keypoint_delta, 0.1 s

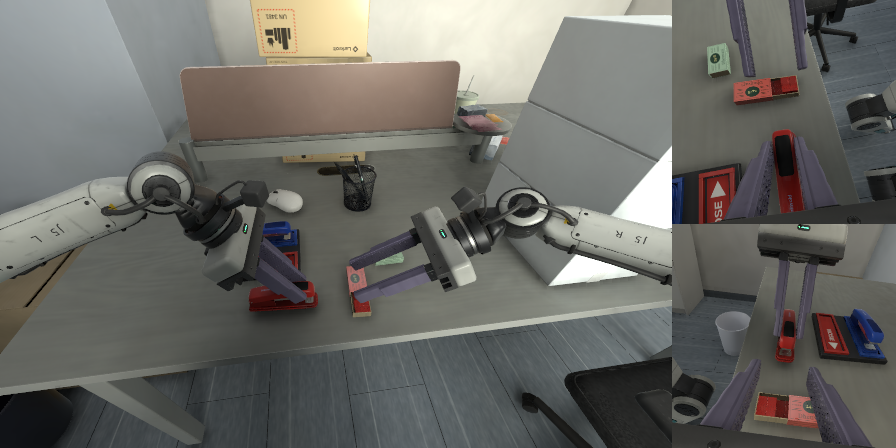R 42 373 282, -86 50 -6, -7 0 100, 56. L -68 389 277, 51 86 5, 8 1 -100, 26. Base. Head -5 41. Camera 448, 0 66 75, 100 0 0

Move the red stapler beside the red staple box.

R500500500 L500512499499500503500501494 B500500500
